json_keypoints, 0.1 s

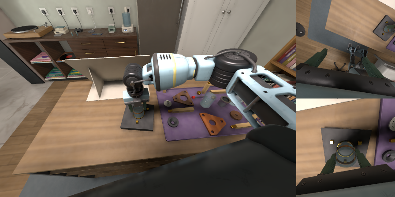R 494 -45 77, 0 0 -100, -7 -100 0, 58. L 329 300 383, 0 0 -100, 0 -100 0, 110. Base. Camera 196 -20 504, 63 -17 -76, -26 -97 0
{"right": {"points": [494.3, -45.0, 196.5, 496.9, -6.4, 76.4, 491.6, -84.3, 76.6]}, "left": {"points": [329.1, 299.6, 502.9, 329.3, 234.6, 382.9, 329.3, 364.6, 383.0]}, "base": [0.0, 0.0, 0.000]}

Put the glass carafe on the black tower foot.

{"right": {"points": [494.3, -44.7, 194.6, 497.3, -1.1, 74.4, 491.2, -89.5, 74.8]}, "left": {"points": [329.3, 299.7, 502.9, 329.5, 234.7, 382.9, 329.5, 364.7, 382.9]}}
